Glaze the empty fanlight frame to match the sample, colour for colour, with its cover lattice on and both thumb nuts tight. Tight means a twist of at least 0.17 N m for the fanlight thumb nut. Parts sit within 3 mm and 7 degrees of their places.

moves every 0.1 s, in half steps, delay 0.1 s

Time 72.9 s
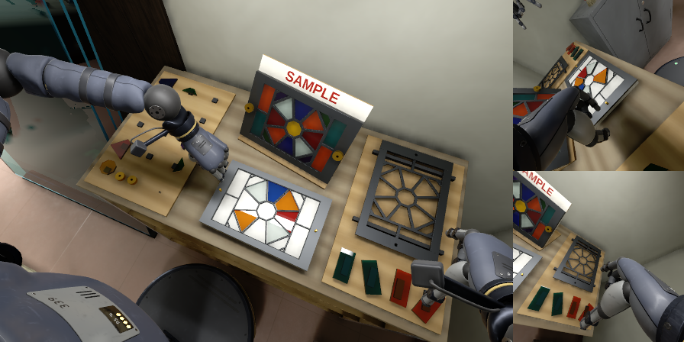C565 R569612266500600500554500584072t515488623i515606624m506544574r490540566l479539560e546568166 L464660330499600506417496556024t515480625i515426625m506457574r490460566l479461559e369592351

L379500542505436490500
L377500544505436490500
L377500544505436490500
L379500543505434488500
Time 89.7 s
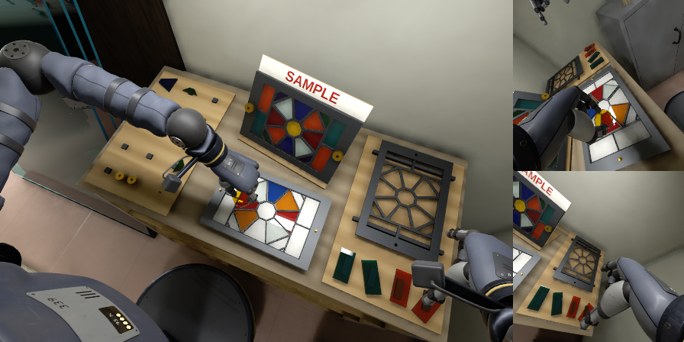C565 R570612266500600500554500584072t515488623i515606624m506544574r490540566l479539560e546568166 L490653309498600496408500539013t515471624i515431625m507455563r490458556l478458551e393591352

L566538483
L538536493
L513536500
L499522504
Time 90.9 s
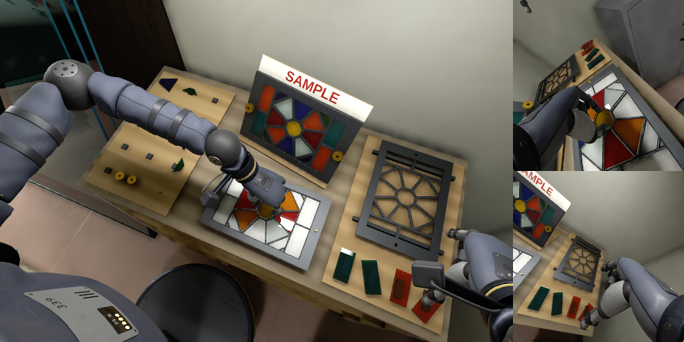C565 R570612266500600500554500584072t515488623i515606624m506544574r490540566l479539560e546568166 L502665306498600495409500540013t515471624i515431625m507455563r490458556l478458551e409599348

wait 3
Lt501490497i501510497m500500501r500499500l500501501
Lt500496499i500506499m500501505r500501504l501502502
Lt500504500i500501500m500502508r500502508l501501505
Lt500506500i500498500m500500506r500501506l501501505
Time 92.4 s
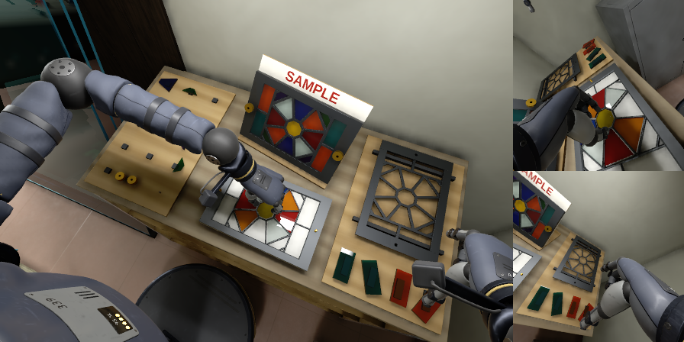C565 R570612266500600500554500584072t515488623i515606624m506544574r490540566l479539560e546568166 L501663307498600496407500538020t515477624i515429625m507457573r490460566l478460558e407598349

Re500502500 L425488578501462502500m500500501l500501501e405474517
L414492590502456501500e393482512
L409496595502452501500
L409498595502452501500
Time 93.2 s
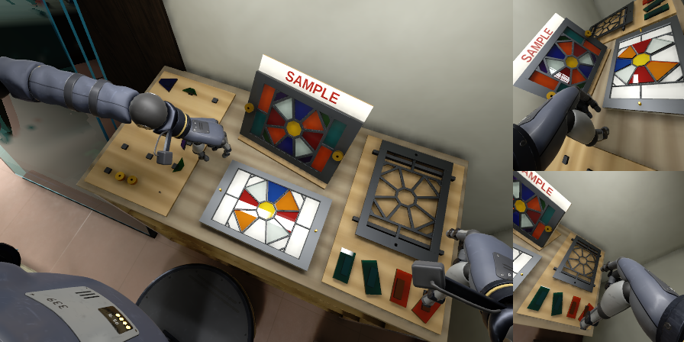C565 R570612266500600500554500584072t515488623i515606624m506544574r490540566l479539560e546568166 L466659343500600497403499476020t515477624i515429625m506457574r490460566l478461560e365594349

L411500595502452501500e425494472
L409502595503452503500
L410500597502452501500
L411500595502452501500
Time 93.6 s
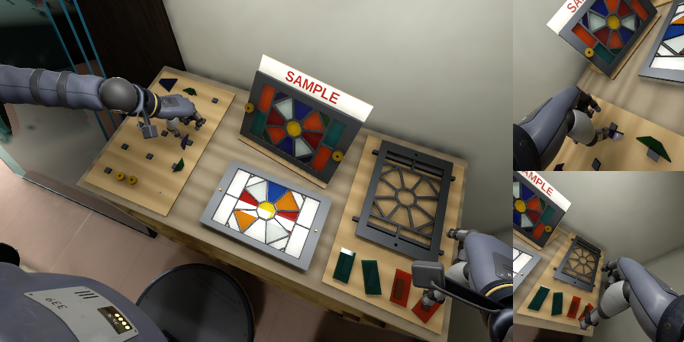C565 R570612266500600500554500584072t515488623i515606624m506544574r490540566l479539560e546568166 L446660364500600498418499443020t515477624i515429625m506457574r490460566l478461560e348593343

L412502592502452501500
L416502589502454499500
L423502581502460499500e480496487
L437506568502466501500
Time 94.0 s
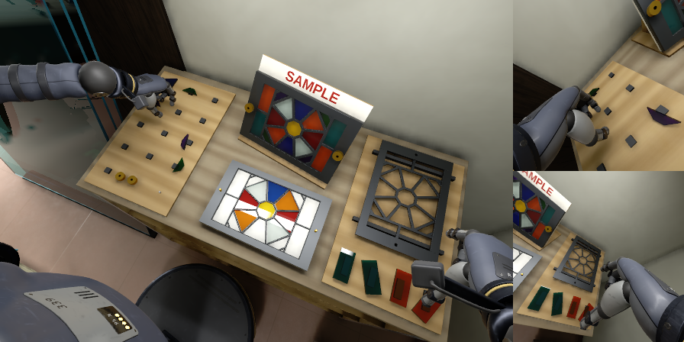C565 R570612266500600500554500584072t515488623i515606624m506544574r490540566l479539560e546568166 L427660384500600499443500418020t515477624i515429625m506457574r490460566l478461560e338594338

L454510551502476501500
L473520529500486500500
L489516512500494500500
L497508503
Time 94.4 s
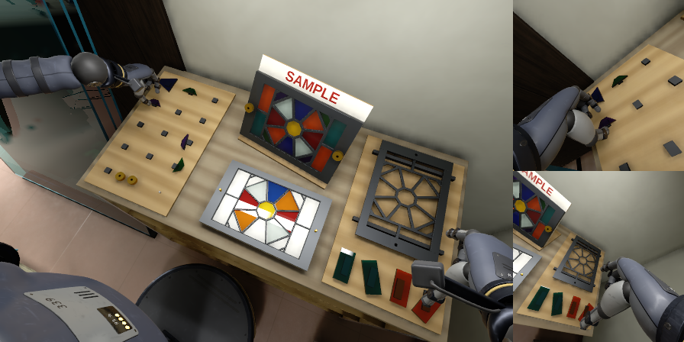C565 R570612266500600500554500584072t515488623i515606624m506544574r490540566l479539560e546568166 L416662395500600500460500408020t515477624i515429625m506457574r490460566l478461560e337594336

hold
hold
L500504500t500496500i500504500
L500508500500498500500t500495500
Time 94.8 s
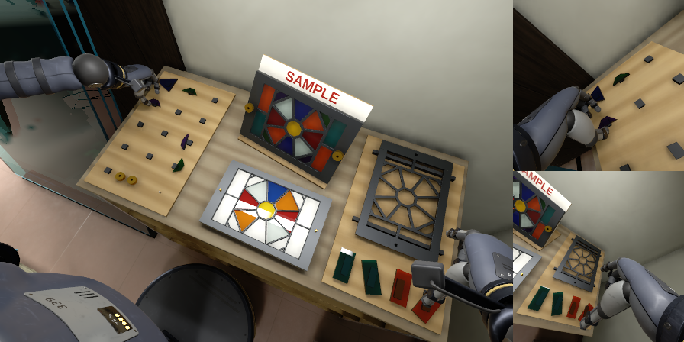C565 R570612266500600500554500584072t515488623i515606624m506544574r490540566l479539560e546568166 L416663396500600500460500408019t515477624i515429625m506457574r490460566l478461560e337594337

L500510500i500504500
L500508500t500496500i500505500
L498508501t500501500i500501500
L498510501t500496499i500505499m500500499r500500499l500500499
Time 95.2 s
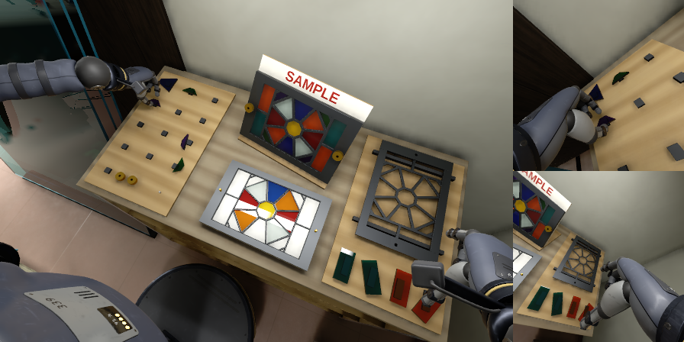C565 R570612266500600500554500584072t515488623i515606624m506544574r490540566l479539560e546568166 L416665396500600500461500408011t515472624i515434625m507457574r490460566l478461560e337595337

Lt500498500i500502500m499500500r501500500l501500500
Lt500497499i500504499r500500499
Lt501493498i501507498m500500498r500500498l500499498
Lt500499500i500501500m500500501r499500500l500499500
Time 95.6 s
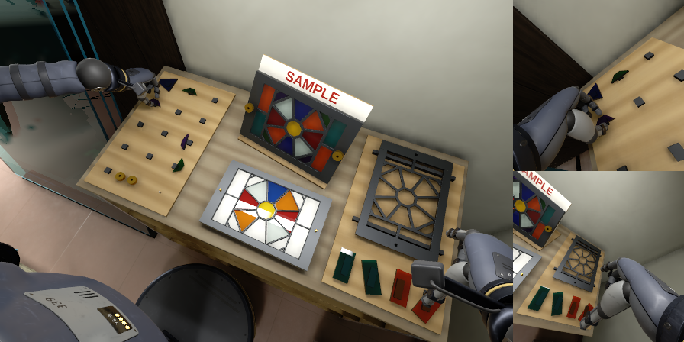C565 R570612266500600500554500584072t515488623i515606624m506544574r490540566l479539560e546568166 L416666396500600500461500408007t515469624i516438625m506457574r490460566l479461559e337595337

Lm500500501r500500501l500500501
Lt499501502i499500502
Lt500498501i500502501
Lt500496500i501505500
Lt500495500i501506500
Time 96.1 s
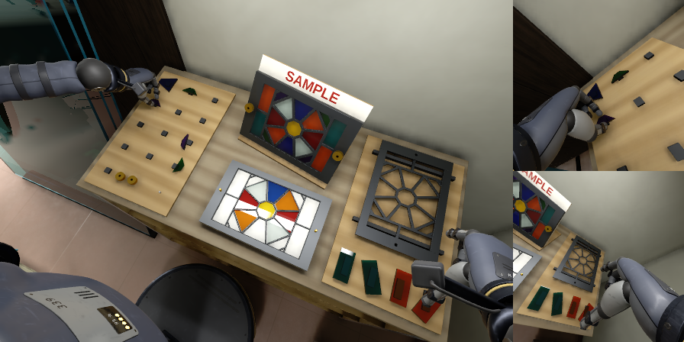C565 R570612266500600500554500584072t515488623i515606624m506544574r490540566l479539560e546568166 L416666396500600500461500408004t515468624i515440626m506457574r490460566l479461560e337595337

Lt500495500i501506500
Lt500496500i500500499
Lt500495500
Lt500495500
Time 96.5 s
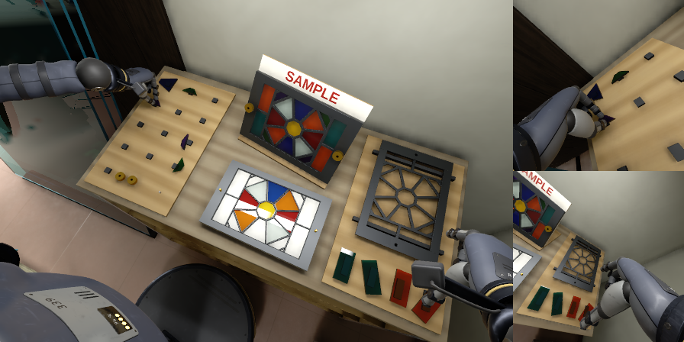C565 R570612266500600500554500584072t515488623i515606624m506544574r490540566l479539560e546568166 L416666396500600500461500408000t515462625i516445626m506457574r490460566l479461560e337595337

Lt500498499i500499500
L500502500t500496498i500505499m500500499r500500499l500500499
Lt501493497i501510498m500500497r500500497l500500497
Lt501492497i502510497l501500497
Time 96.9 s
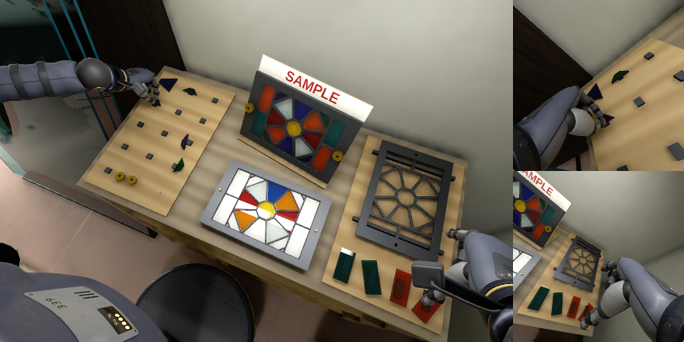C565 R570612266500600500554500584072t515488623i515606624m506544574r490540566l479539560e546568166 L416666396500600500461500408000t515459624i516443625m506457574r490460566l479461560e337595337

Li502510497m500500497r500500497
Lm500500497r500500497l501499497
L500500500m500500497
Lm500500497r500500497l500500498
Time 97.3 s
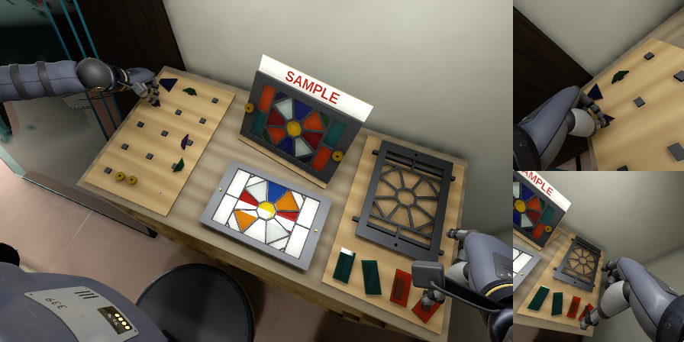C565 R570612266500600500554500584072t515488623i515606624m506544574r490540566l479539560e546568166 L416666396500600500461500408000t515459624i517444626m506456570r490460562l479461556e337595337

L500498500m500500497r500500497l500500498
hold
L500496500m500500497r500499497l500499498
L500494500
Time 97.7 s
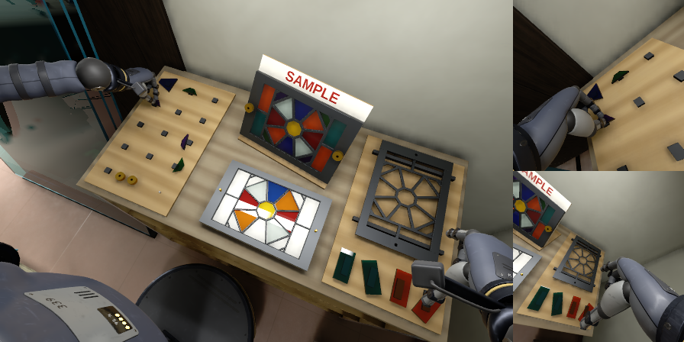C565 R570612266500600500554500584072t515488623i515606624m506544574r490540566l479539560e546568166 L416666396500600500461500408000t515459624i517444626m506456567r490460559l479460553e337595337

L500488500m500500497
L500482500m500499498r499499499l500499499
L500476500
L500474500
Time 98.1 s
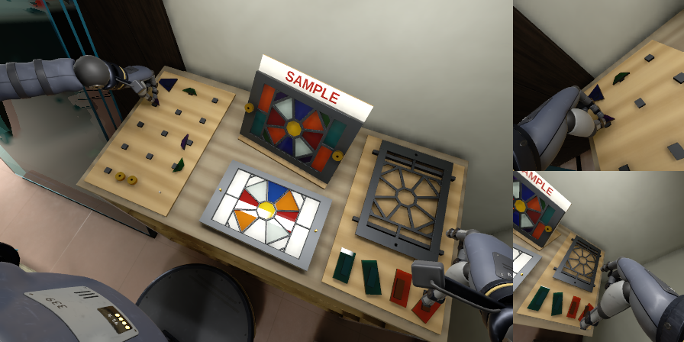C565 R570612266500600500554500584072t515488623i515606624m506544574r490540566l479539560e546568166 L416664396500600500461500408000t515460624i517444626m506456564r490459557l478459552e337594337

L502482499r500498499
hold
hold
hold
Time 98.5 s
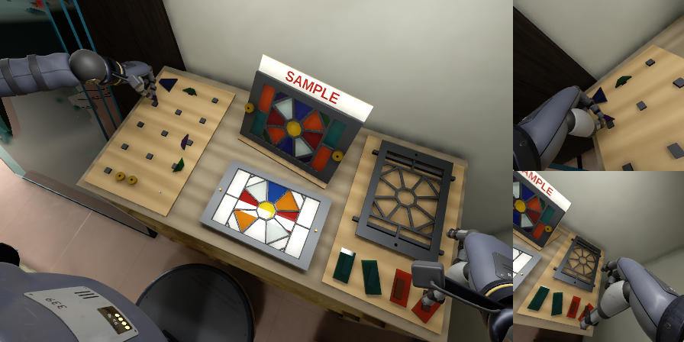C565 R570612266500600500554500584072t515488623i515606624m506544574r490540566l479539560e546568166 L416660396500600500461500408000t515460624i517444626m506455563r490457556l478458551e336594336

L509490487500508500500
L523480470500518500500
L546482445501532502500
L568488420499546502500e512492511
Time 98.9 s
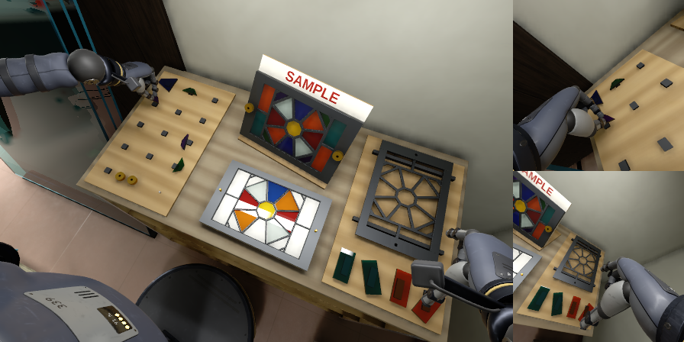C565 R569612266500600500554500584072t515488623i515606624m506544574r490540566l479539560e546568166 L419658392500600500453500412000t515460624i517444626m506455563r490457556l478458551e336593336

L582494403497556503500e519492515
L587496398499562502500e529496521
L590498395498564501500e539498526
L590498395496564501500e555496532
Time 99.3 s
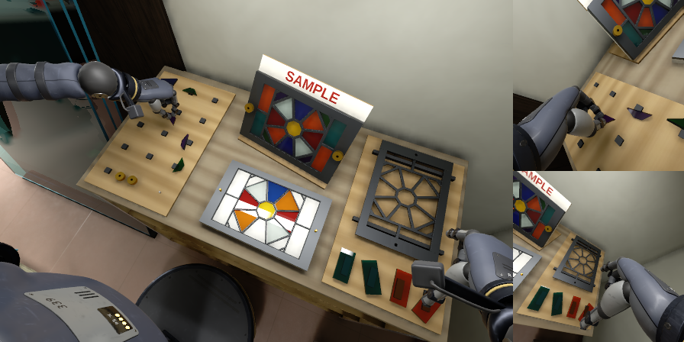C565 R570612266500600500554500584072t515488623i515606624m506544574r490540566l479539560e546568166 L437656371497600500421498439000t515460624i517445626m506455563r490457556l478458551e340592339

Re500500500 L590500395494562502500e566494533
L590500393496562501500e578494533
L590500395496562501500e589496533
L588500395494564502500e600498529
